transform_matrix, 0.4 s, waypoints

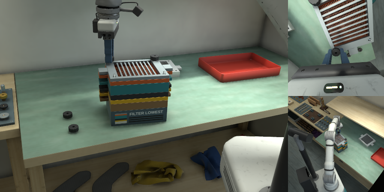R 382 535 975, 0 0 -100, -100 3 0, 26. Camera -539 426 1302, 90 0 -45, 1 -100 3
matrix: -0.029 -1.000 0.002 0.382 -1.000 0.029 -0.003 0.535 0.003 -0.002 -1.000 0.975; gripper: 0.026

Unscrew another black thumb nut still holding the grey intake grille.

matrix: 0.785 -0.620 0.000 0.382 -0.620 -0.785 0.000 0.535 0.000 0.000 -1.000 0.974; gripper: 0.016
